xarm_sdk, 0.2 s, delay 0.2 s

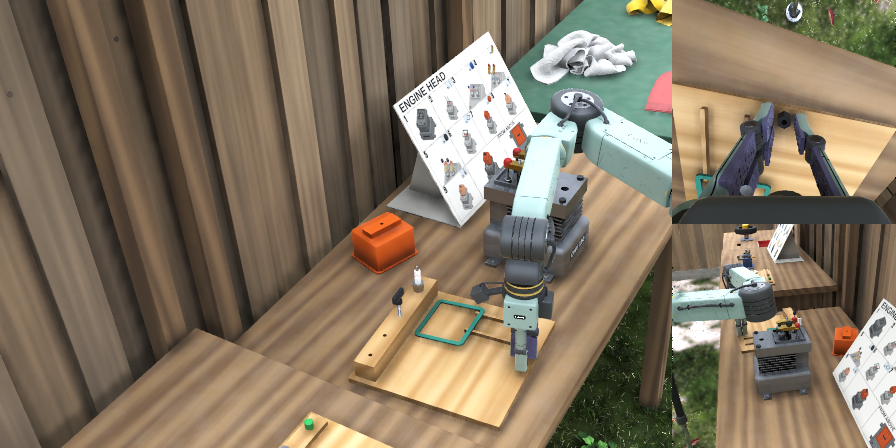R 387 300 38, 0 0 -100, -64 77 0, 23. Base. Camera -441 1065 1088, 73 -39 -56, -53 -84 -11
arm.set_servo_cartesian([386.7, 300.4, 37.5, 180.0, 0.2, -140.4])
arm.set_gripper_position(163)
base.move(0.0, 0.0, 0.0)

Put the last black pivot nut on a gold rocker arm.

arm.set_servo_cartesian([386.7, 300.5, 37.7, 179.9, 0.3, -140.4])
arm.set_gripper_position(0)
